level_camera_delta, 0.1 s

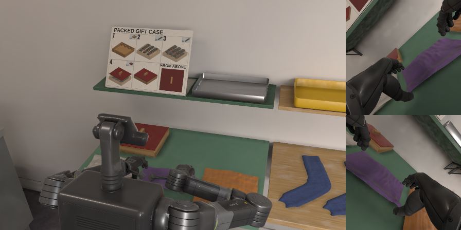R -2 977 1098, 10 95 30, 19 -31 93, 75, tips 15 2 125, 21 92 126, 4 92 126, -12 92 122, -27 90 109. L -190 976 1159, 10 95 31, -39 32 -86, 75, tips 15 -2 125, 21 -91 125, 4 -92 125, -13 -93 122, -28 -94 108. Base. Camera 1788, -2 50 86, 100 5 0

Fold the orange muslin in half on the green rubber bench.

R501486501495500501501t500500500i500500500m500500500r500500500l499503498 L500487502495500501499t500500500i500500500m500500500r500500500l500500500
